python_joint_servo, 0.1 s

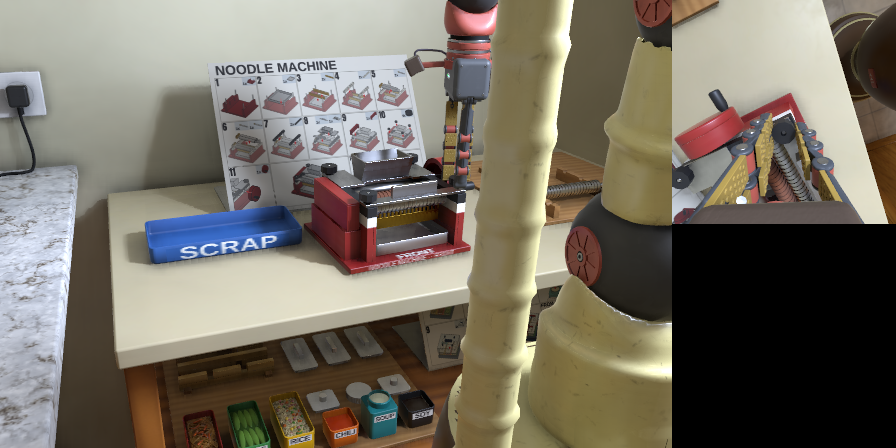R joints 8 -6 22 110 0 54 101, 464 -58 135, -1 0 -100, -94 33 1, 26. Torso joints 115. Camera -359 430 432, 87 -30 -38, -32 -95 0
arm.servo_j([0.136, -0.108, 0.389, 1.915, 0.002, 0.949, 1.767])
arm.gripper.move(0.026)
torso.move(0.115)

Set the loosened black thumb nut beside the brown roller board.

arm.servo_j([0.141, -0.104, 0.391, 1.909, 0.010, 0.956, 1.234])
arm.gripper.move(0.021)
